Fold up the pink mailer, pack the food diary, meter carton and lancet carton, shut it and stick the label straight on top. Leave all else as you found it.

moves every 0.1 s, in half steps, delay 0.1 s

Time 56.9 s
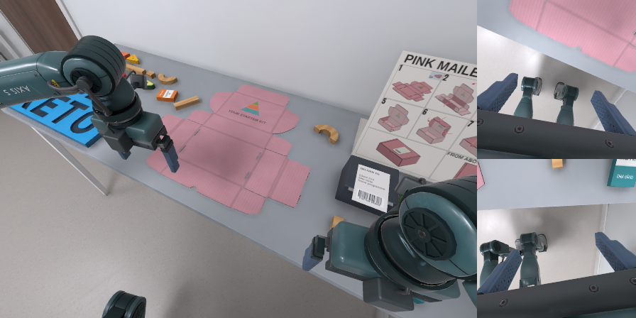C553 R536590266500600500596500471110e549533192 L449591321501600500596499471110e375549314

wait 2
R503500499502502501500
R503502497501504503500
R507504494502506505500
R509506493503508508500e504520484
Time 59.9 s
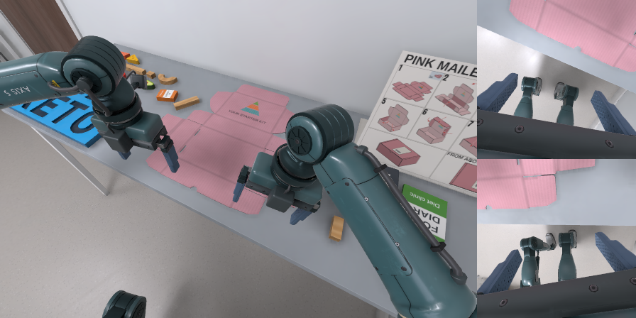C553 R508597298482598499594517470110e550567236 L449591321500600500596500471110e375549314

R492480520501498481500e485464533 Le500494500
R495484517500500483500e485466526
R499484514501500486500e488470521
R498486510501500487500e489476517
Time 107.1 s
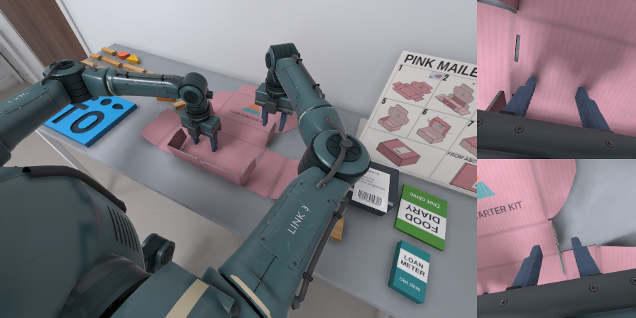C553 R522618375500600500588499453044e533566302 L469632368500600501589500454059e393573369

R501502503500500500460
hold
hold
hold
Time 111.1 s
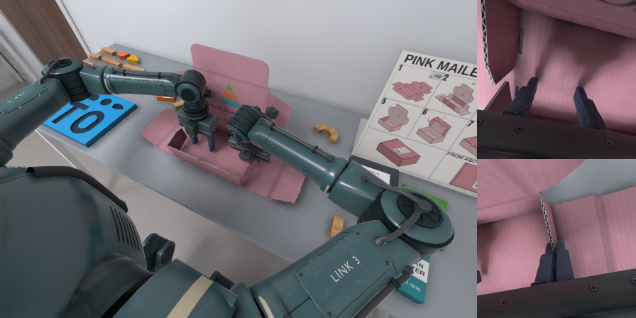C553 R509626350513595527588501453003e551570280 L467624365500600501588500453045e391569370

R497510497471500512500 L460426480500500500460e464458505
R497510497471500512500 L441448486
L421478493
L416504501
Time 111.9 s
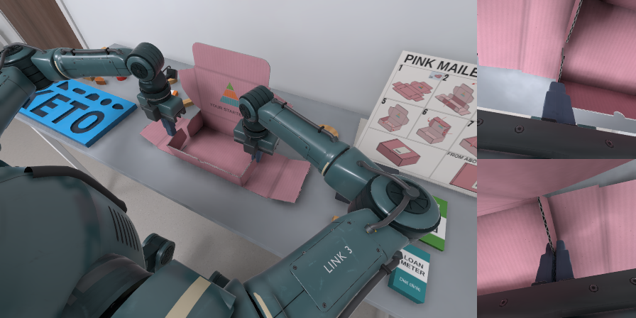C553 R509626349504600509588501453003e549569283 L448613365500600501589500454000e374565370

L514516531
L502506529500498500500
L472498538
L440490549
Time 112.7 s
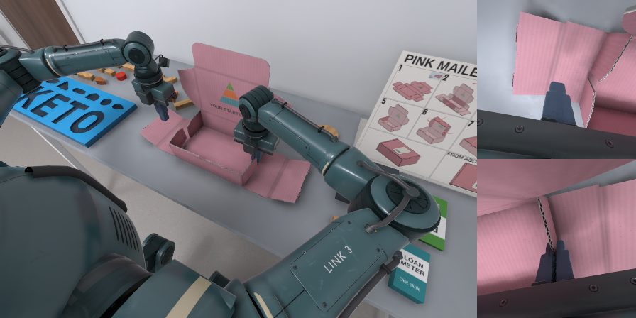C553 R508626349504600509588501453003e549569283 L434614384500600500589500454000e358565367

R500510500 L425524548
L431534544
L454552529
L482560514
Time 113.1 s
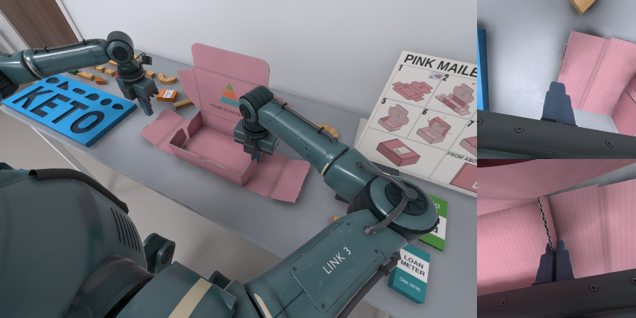C553 R508626349504600509588501453003e549570283 L418620394500600500589500454000e348568363

L497552503
L502538501
L503522499
hold
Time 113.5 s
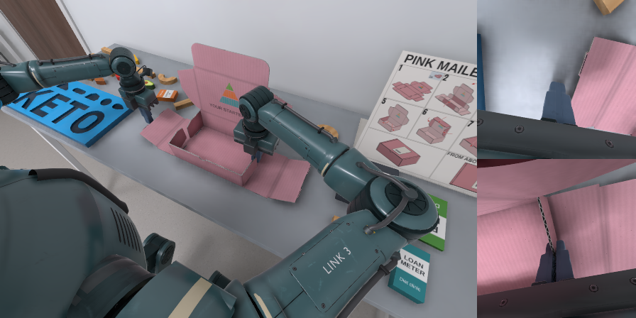C553 R508626349504600509588501453003e549570283 L417630395500600500589500454000e349571363

hold
hold
L511498500498502499500
L520494497
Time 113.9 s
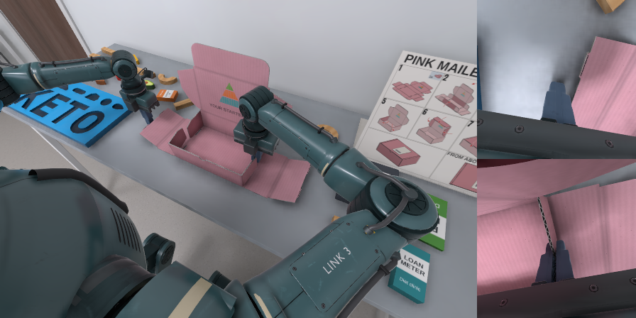C553 R508626349504600509588501453003e549570283 L417630395500600500589500454000e348571363

L521488495
L515482495
L515474495
L518464492
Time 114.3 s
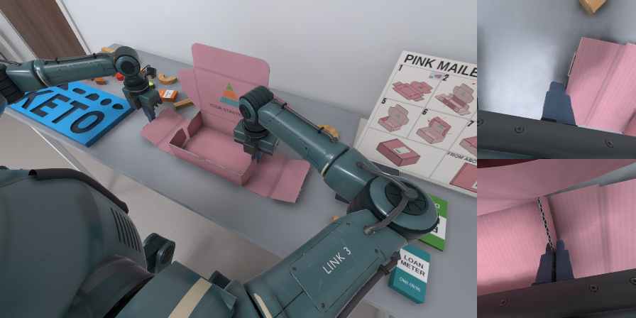C553 R508626349504600509588501453003e549570283 L421626393500600500589500453000e352570364

L524456488505502498500
L529450486509502495500
L534446483509500495500
L541444482510498495500
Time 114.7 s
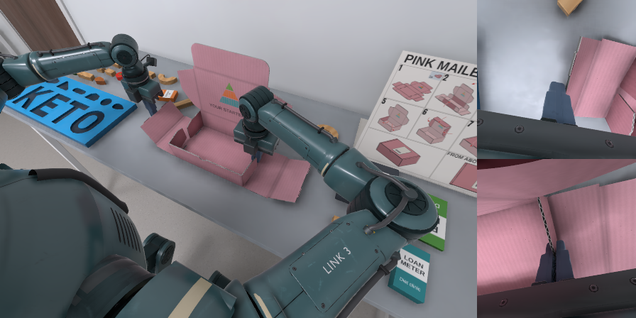C553 R508626349504600509588501453003e549570283 L427615390503600505588500453000e354567365

L547446478510500495500
L553450475511500494512e532476511
L553462474509500493500e537478510
L553476474509500495528e537484510
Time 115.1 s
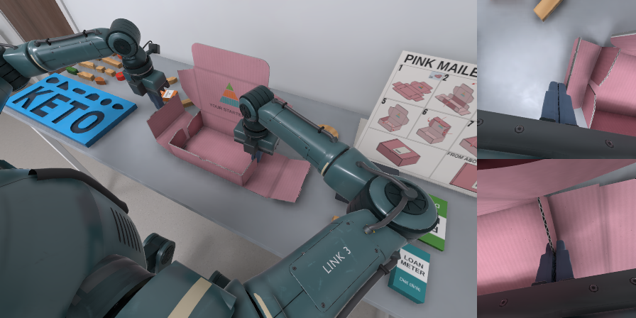C553 R508626349504600509588501453003e549570283 L438604385507599513588500453009e360562368

L553486475510500495500
L553492474511500494526
L551502475509500493500
L545512479509500493524
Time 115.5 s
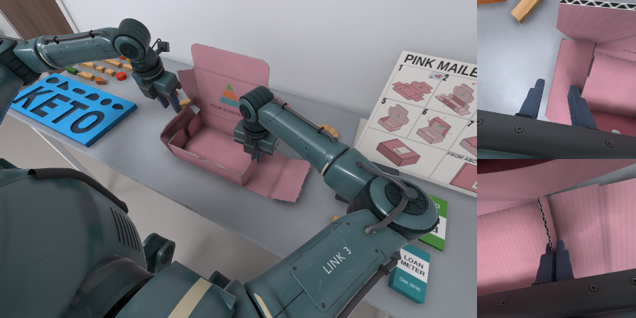C553 R508626349504600509588501453003e549570283 L450602379511597521588500453044e369561369

L532522485510500495500
L521526491510500495500
L518528492509502495494
L520530493509502495506
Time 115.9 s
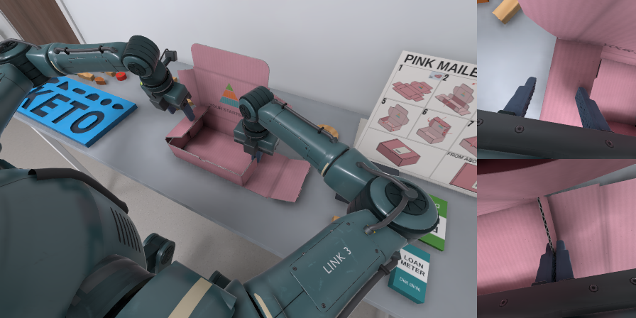C553 R508626349504600509588501453003e549570283 L455606376515595528588500453059e372562370

L518534492510500495500
L513536494510500495503
L508536497509500495500
L502536501509500495491e496514499
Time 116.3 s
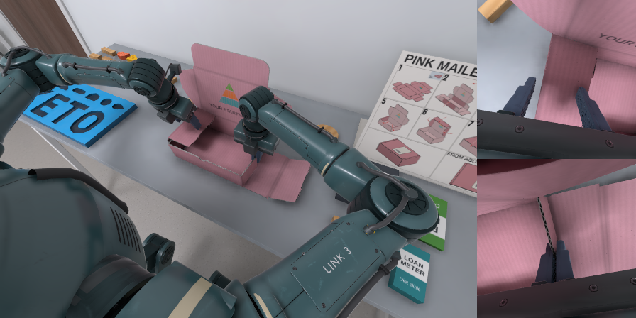C553 R508626349504600509588501453003e549570283 L459614374519591536588500453059e374567370

L499536502510500495500e492514499
L497538503510500495490e494516498
L494538504510500495500
L489532506510500497487
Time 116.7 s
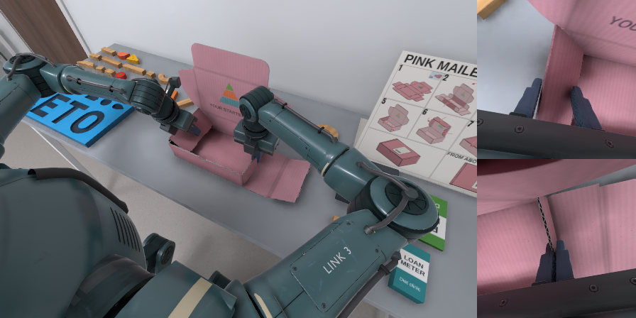C553 R508626349504600509588501453003e549570283 L458621375523587543588500453042e372570370

L489524506505500498500
L486520509500500500480
L484518509
L486516508499500504490
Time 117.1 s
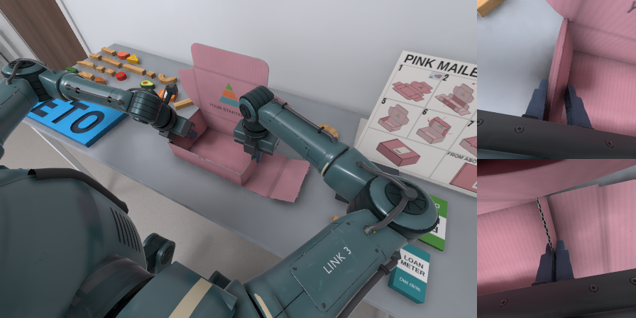C553 R508626349504600508589501454003e549570283 L457624376525586545588499453023e370572369

L491512505499500502480
L492512503
L494508504
hold
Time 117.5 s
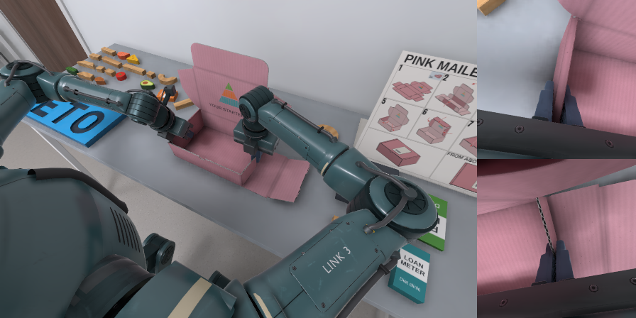C553 R508626349504600508589501453003e549570284 L455626376525585545588499453010e368573369

hold
L499506502
L499506502499500502500
hold
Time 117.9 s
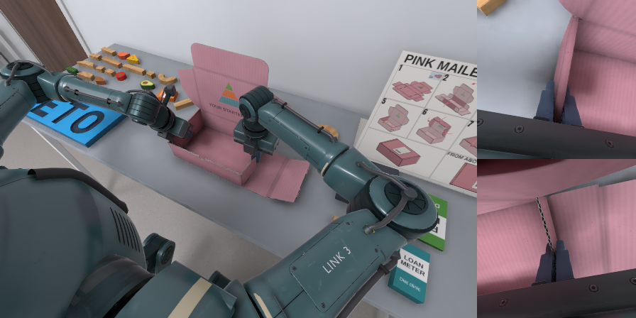C553 R508626349504600508589501454003e549570284 L455626376525585546588500453009e368573369

hold
R502500501498500499506 L500514500497500501506
R503494503 L500522500
R503492503 L500532500
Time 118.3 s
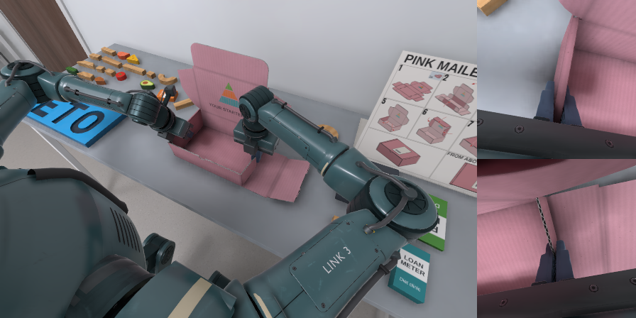C553 R508626349504600508589500454003e549570284 L455627376525585546588500453009e368573369

R501496503498502499500 L500534500499500502506
L500534500
L500538500
hold
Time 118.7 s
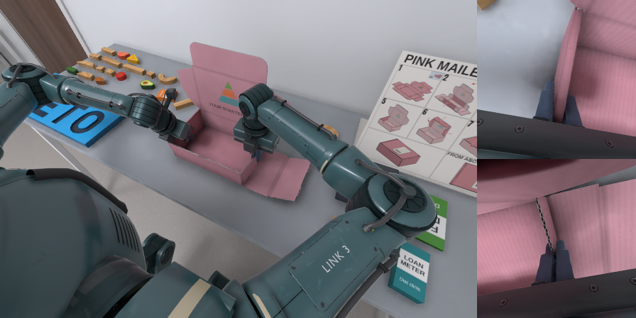C553 R508625349504600507588500453003e549569284 L455629376524586544588499453010e368575369

L499534502
hold
hold
hold
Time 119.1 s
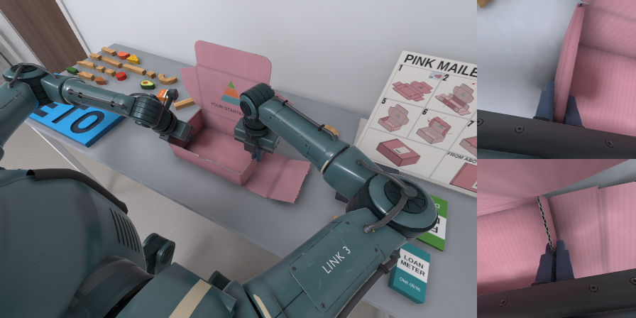C553 R509625349503600507588500453003e549569284 L455629376523587544588500453009e369575369

hold
hold
hold
L500534504
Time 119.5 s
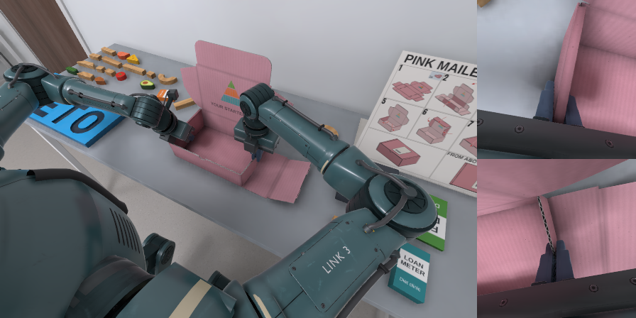C553 R509625349504600507588500453003e549569284 L455629376523587544588500453009e369575369

L500536504
L499538504
hold
hold
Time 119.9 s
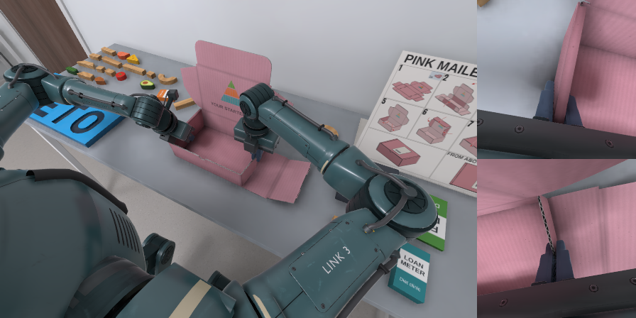C553 R509625349504600507588500453003e549569284 L455629376523587544588500453010e369575369

hold
hold
hold
L500540504
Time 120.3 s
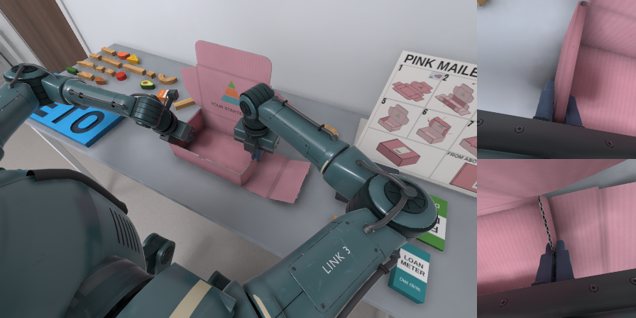C553 R509625349504600507588500453003e549569284 L455630376523587544588500453010e369575369

L500542504
L499544504
hold
hold
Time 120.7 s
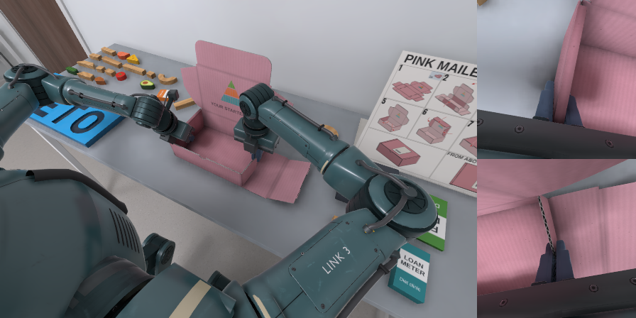C553 R508625349504600507588500453003e549569284 L455630376523587543588500453010e369575369

hold
hold
R501502503500500500519 L500528504505500498490
L500516504
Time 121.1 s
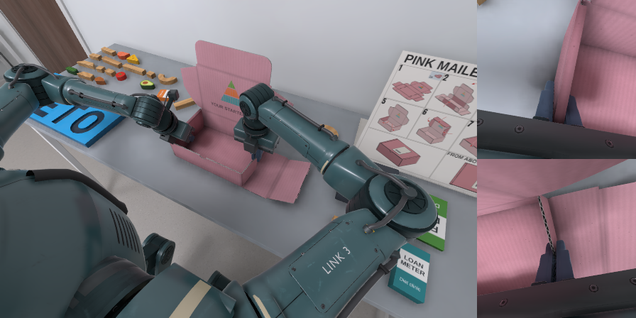C553 R508625349504600507588500453003e549569284 L455630376523587543588500453010e369575369

L500514506
R500492500
R500456500
R505418498
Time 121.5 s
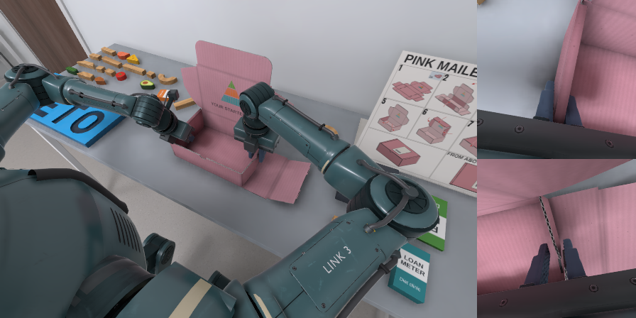C553 R509621349504600508588500453022e549568284 L455630376523588543588500453009e369575369

R526418482497500501500
R552440465495500502478
R575474452495500502500
R585504447495500502500
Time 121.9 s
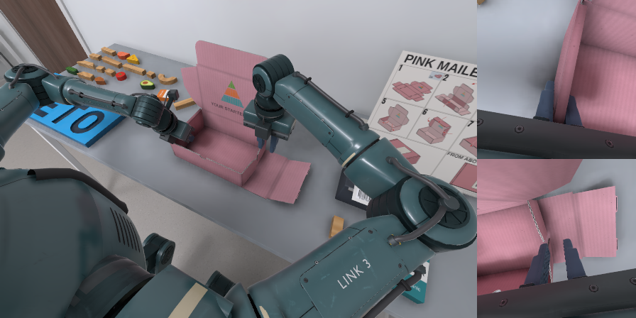C553 R516607344503600506588500453018e552562279 L455630376523588543588500453009e369575369

R587528448493500502500e530510428
R585538452493500502500e525512430
R585548454495500502500e520514433 Le500502500
R579554458495500502500
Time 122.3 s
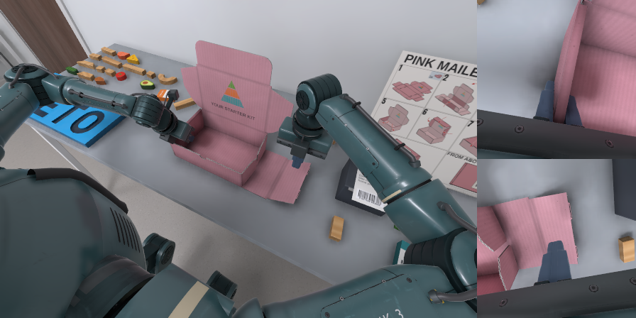C553 R538614331501600502588500453000e560565259 L455630376523588542588500453009e369575369

R554564472
R525570486497500501500
R508560497
R499544502
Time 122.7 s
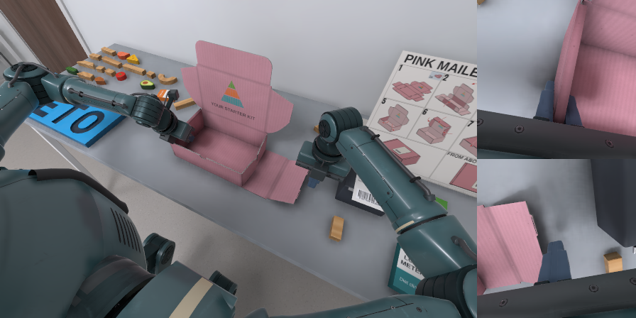C553 R545628326500600500588500453000e561570254 L455630376523588543588500453009e369574369

R499524504
hold
R499500502
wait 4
R500500500
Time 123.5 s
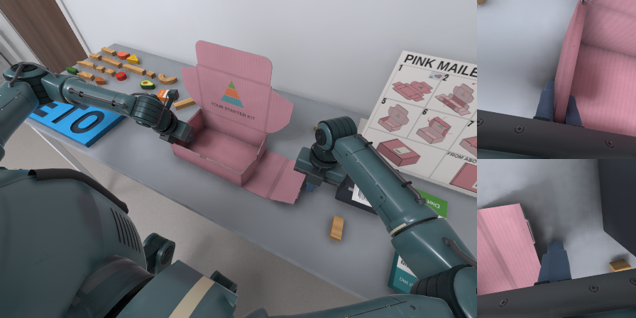C553 R545631327500600500588500453000e560571254 L455630376523588543588500453009e369574369

hold
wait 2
R489500506500502500500
R481498510500504500500
R481492510
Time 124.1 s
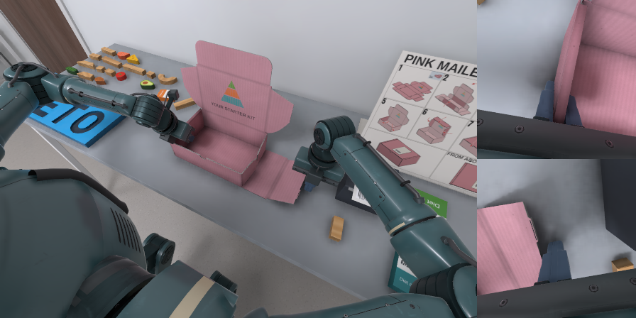C553 R543630327500600500588500452000e560571255 L455630376523588543588500453009e369574369

R486482509499502502500
R486470509
R482462512500500500500
R477456515503500497500
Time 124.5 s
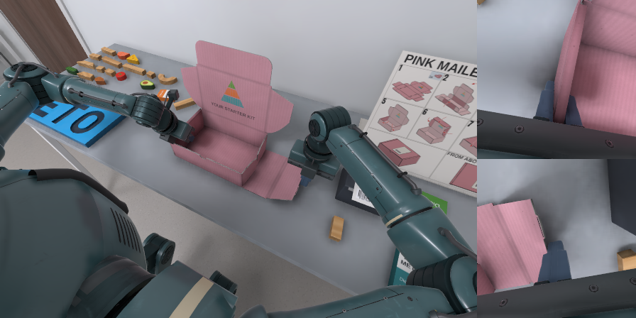C553 R539624329500600500587500451000e560569258 L455630376523588543588500453009e369574369

R472450517509500495500e497476512 Le498506499
R467446519510500495500e499472514
R463444524510500495500
R454446529511500494500
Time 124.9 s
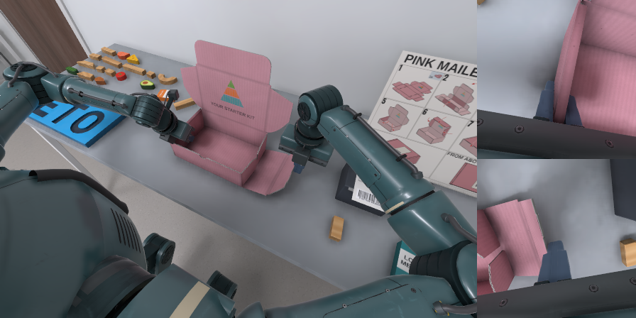C553 R532612333504600507587500451000e559564261 L455630376523588542588499453009e369574369

R449450532509500493512
R449464532509500495500
R449476532510500495528 L500514506507500498500
R449484532510500495500
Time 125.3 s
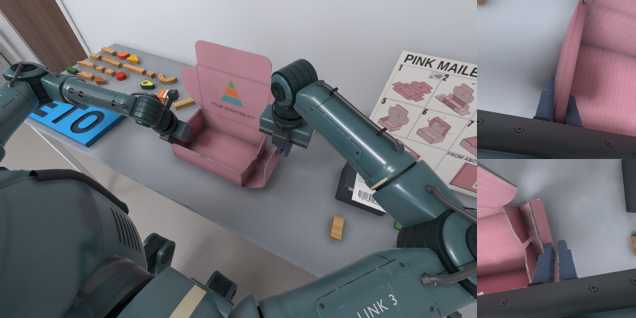C553 R521604340508599515587500451017e556561270 L455630376523588543588500453009e369574369

R449492532510500495527
R452504530511500494500
R457514526511500494525
R469522520510500495500
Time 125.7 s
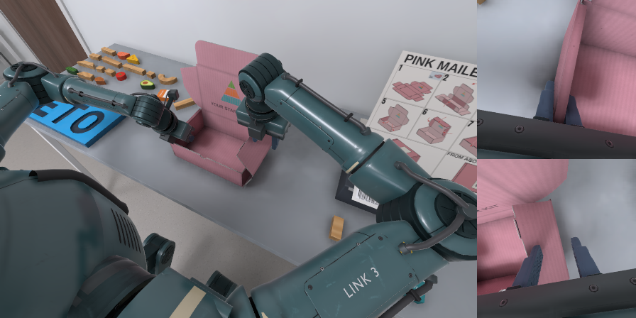C553 R511603346513597523587500451052e552560278 L455630376523588543589500453009e369574369

R480526514510500495500e493506512
R484528513509500495493e493506512
R484530513509500495506e493510512
R485534511509500493500e496514509
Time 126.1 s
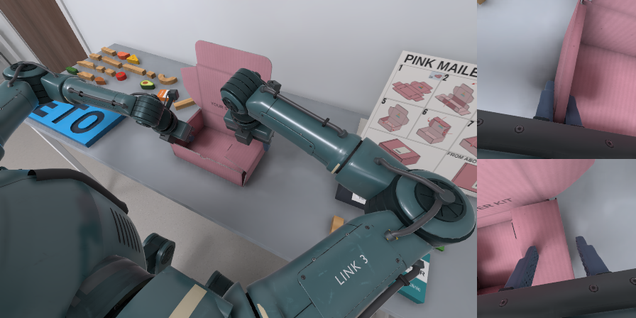C553 R506609349517594530587500451060e551562281 L455630376523588543589500453009e369574369

R487536510511498494500
R493538506510498495494
R499540502509500495486
R504538501509500495500
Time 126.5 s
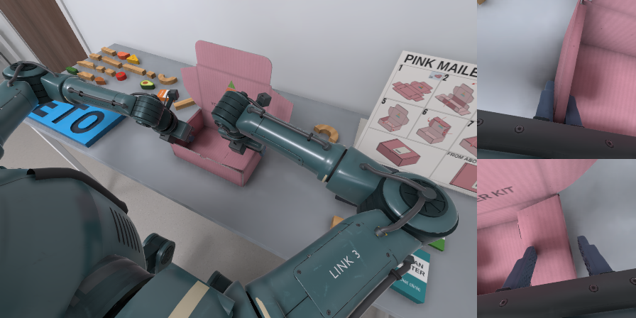C553 R504616350521590538587500451053e550566282 L455630376523588543588500453009e369574369

R504536501509500495489
R507534498509500493500
R508532497509500493490
R510526495505500498488
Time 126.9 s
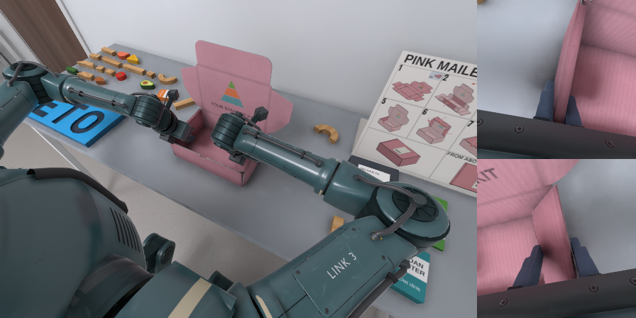C553 R505623349525586544587500451034e551571280 L455630376523588542588500453009e369574369

R513518494500500500480
R513514494498500499500
R515512495498502499490
R510510497498502499490
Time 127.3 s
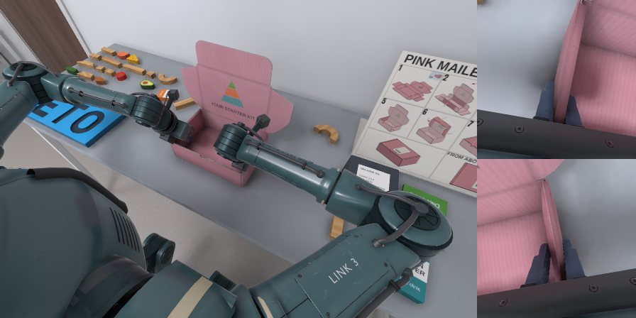C553 R507626348524586545587501452019e552572278 L455630376523588542588500453009e369574369

R510510497499500497491
R509508499499500497483
hold
R504506501
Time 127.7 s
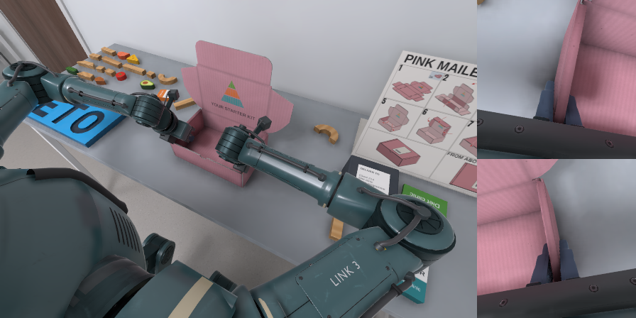C553 R508626348524585546587501452010e553572277 L455630376523588542588500453009e369574369

hold
hold
hold
hold
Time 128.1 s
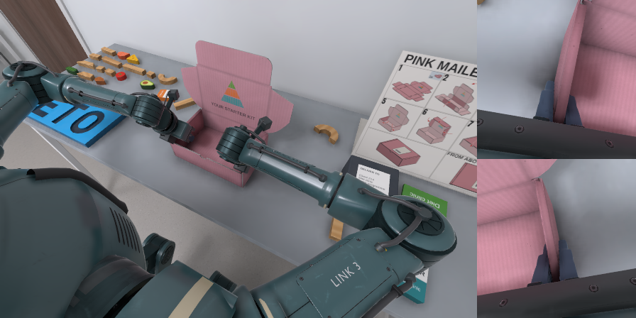C553 R508626348524585546587501452009e553572277 L455630376523588542588500453009e369574369

hold
R501514503498502499506
R499522502e498504506
R499530502e494506509
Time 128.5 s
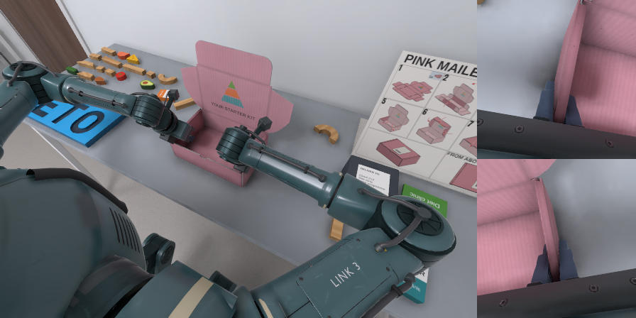C553 R508627348525585546587501451010e553572277 L455630376523588542588500453009e369574369

R499532502
R499536502496500500506
R499538502
R500536504
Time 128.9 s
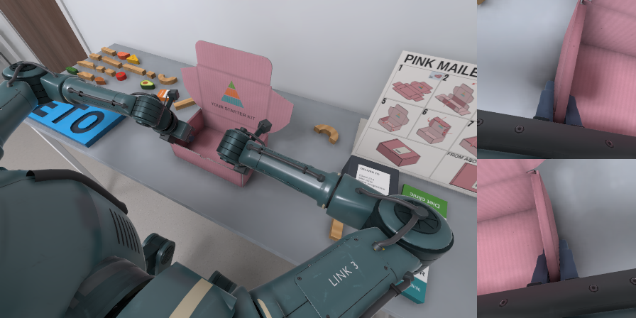C553 R508629348524587544587501451010e552573277 L455630376523588542588500453009e369574369

hold
R502530505503500497506
hold
hold
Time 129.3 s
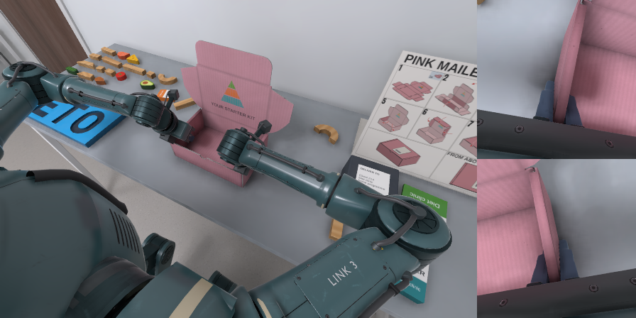C553 R508630348524587544587501451010e552573277 L455630376523588542588500453009e369574369

hold
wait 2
R501512503503500497520 L499502504508500497521
R499498502 L497492503
R499494502 L497492503
